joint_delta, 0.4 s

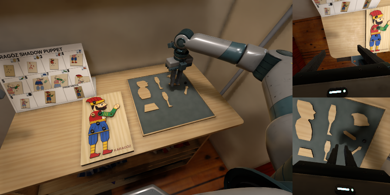R joints 76 49 -79 93 81 -91 38, 639 -339 73, 0 0 -100, 8 -100 0, 24. L joints 104 65 -83 107 -78 107 -135, 529 409 296, 0 0 -100, 0 -100 0, 128. Torso joints 633. Base. Head -16 49. Camera 130 -21 605, 63 -18 -75, -28 -96 0

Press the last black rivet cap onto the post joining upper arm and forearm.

R503524497362503526379500 L500500500500500501500500 B500500500
